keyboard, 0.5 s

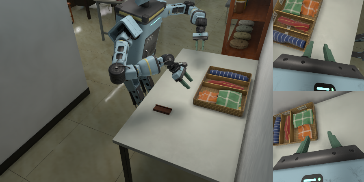R 273 813 1135, 65 74 -19, -40 12 -91, 60. L 439 813 1588, -11 81 -58, -92 15 37, 34. Base. Camera 1825, -4 60 80, 100 7 0

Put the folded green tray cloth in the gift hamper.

R> a63 r28 s10 i5 e2 j4
